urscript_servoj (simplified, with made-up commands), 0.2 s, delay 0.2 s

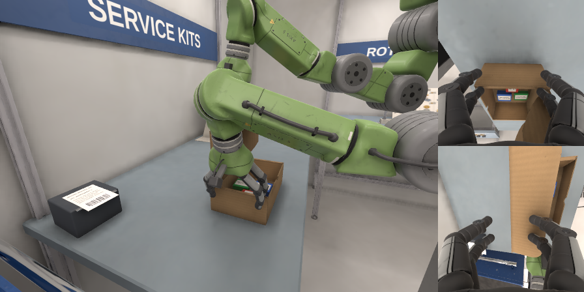R joints -21 15 81 28 111 151 -35, 578 -31 1116, 21 -4 -98, -96 17 -21, 62, tips 18 -39 147, 18 39 147, -18 39 146, -18 -40 146. L joints -2 -4 66 47 145 144 -57, 520 94 946, -6 -35 -93, 98 -18 0, 100, tips 19 58 146, 18 -58 146, -18 -58 147, -18 58 147. Torso joints 741. Base. Camera 441 520 1207, 26 -91 -31, -96 -27 -2
right: servoj([-0.3736, 0.2628, 1.4169, 0.4939, 1.9324, 2.6314, -0.6048])
right: rq_move(129)
right: set_thumb([0.018, -0.039, 0.147])
right: set_index([0.018, 0.039, 0.147])
right: set_middle([-0.018, 0.039, 0.146])
right: set_ring([-0.018, -0.040, 0.146])
left: servoj([-0.0359, -0.0655, 1.1594, 0.8133, 2.5382, 2.5063, -0.9980])
left: rq_move(52)
left: set_thumb([0.019, 0.058, 0.146])
left: set_index([0.018, -0.058, 0.146])
left: set_middle([-0.018, -0.058, 0.147])
left: set_ring([-0.018, 0.058, 0.147])
set_torso([0.741])
set_base([0.000, 0.000, 0.0000])

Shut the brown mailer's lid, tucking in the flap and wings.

right: servoj([-0.4003, 0.0388, 1.5193, 0.5101, 1.9366, 2.7300, -0.6178])
right: rq_move(125)
right: set_index([0.018, 0.041, 0.147])
right: set_middle([-0.018, 0.041, 0.147])
right: set_ring([-0.018, -0.039, 0.147])
left: servoj([-0.0433, -0.0700, 1.1335, 0.8275, 2.5475, 2.4723, -0.9747])
left: set_thumb([0.019, 0.059, 0.146])
left: set_index([0.018, -0.057, 0.146])
left: set_middle([-0.018, -0.058, 0.148])
left: set_ring([-0.018, 0.059, 0.147])
set_torso([0.740])
set_base([0.000, 0.000, 0.0003])
